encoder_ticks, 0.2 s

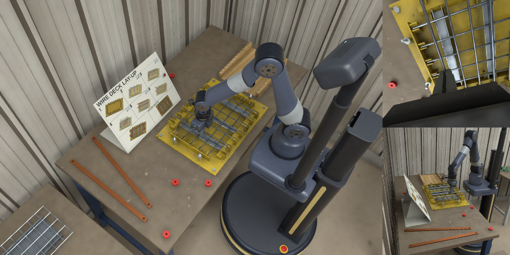R joints -28 33 101 0 46 28, 407 183 948, 0 -1 -100, 0 -100 1, 5. Torso joints 551. Base. Camera -86 917 2220, 35 -46 -81, -80 -60 0
1732,2422,3203,2044,2569,2365,5,551,0,0,2048

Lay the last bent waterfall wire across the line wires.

1724,2437,3198,2047,2556,2370,0,551,0,0,2048
